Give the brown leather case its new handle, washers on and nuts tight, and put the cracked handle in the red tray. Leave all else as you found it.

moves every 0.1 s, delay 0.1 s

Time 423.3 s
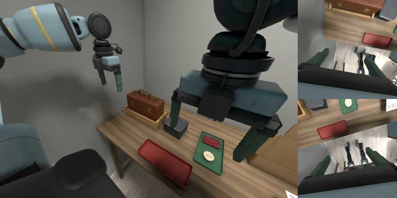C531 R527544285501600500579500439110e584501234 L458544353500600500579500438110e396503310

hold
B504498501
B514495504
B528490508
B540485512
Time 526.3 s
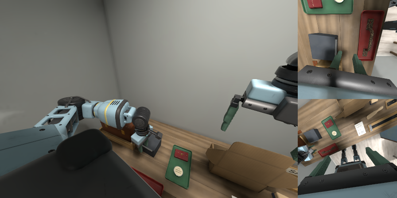C531 R561549288500600500579500439110e609514231 L491621338500600500440500420034e413562339

L482466548500497500500
L481468550501497500500
L481471550501497501500
L480475553500497501500
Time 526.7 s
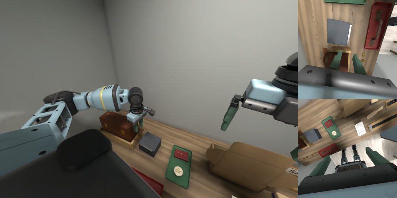C531 R561549288500600500579500439110e609514231 L483607359501600500443500418034e408556338

L480480554500497500500
L479489556501496500500
L479497556501496501500e511496506
L480511554501497501500
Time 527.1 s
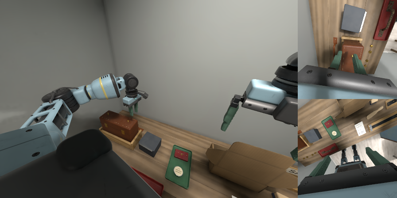C531 R561549288500600500579500439110e609514231 L475599379501600499447500415034e410555339

L482525550501497500500
L484541541501497500500
L488552531501497501500
L492558521501497501500
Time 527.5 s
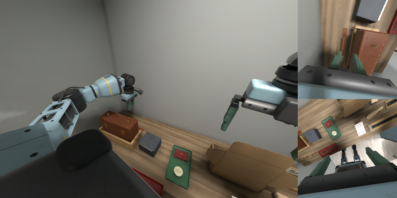C531 R561549288500600500579500439110e609514231 L467609400501600499451499413034e416557342

L495559514502497501500
L497554508502497501500
L499545503501498500500
L499534501e509510500
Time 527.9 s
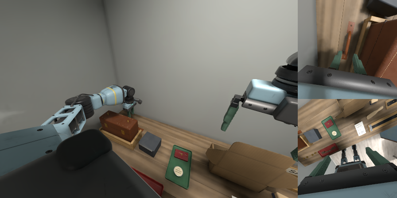C531 R561549288500600500579500439110e609514231 L464632407500600500456500410034e423566343

L500524500500499500500e507506500
L500512500
L500506499
L500499501501500500500
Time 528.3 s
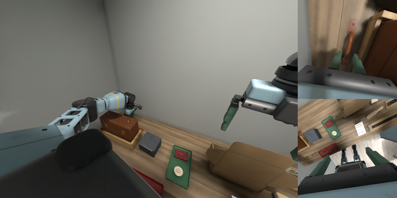C531 R561550288500600500579500439110e609514231 L464644407500600499457499410034e426570343

hold
hold
L502513498
L503525497500499500500
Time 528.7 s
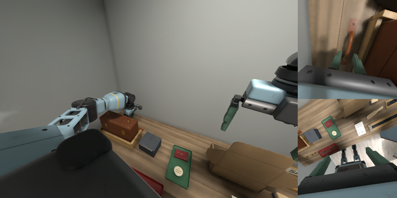C531 R561549288500600500579500439110e609514231 L464643408500600500457500410034e426570343

L501527497
L500521500
L500512500
hold
